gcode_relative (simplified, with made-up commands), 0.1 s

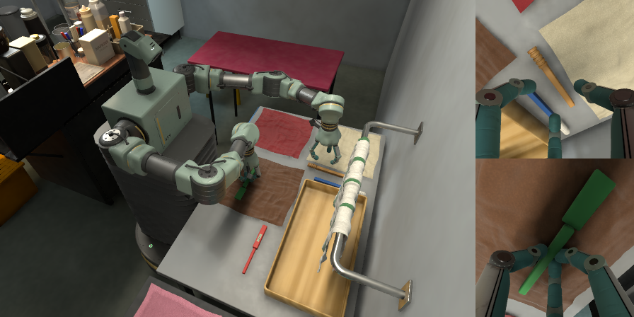R 400 23 807, 0 0 -100, -100 -2 0, 8, tips 0 -19 147, 6 5 145, -8 5 144. L 666 201 866, 9 0 -100, 8 100 0, 57, tips 0 37 146, 31 -18 146, -32 -18 146. Base. Camera 732 -695 1769, -31 61 -73, 91 42 -4

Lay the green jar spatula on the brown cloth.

T1 G91 G1 X-1.0 Y0.4 Z-1.3 A0.0 B0.0 C0.0 S0.0
T2 G91 G1 X0.0 Y0.0 Z0.0 A0.0 B0.0 C0.0 S57.5
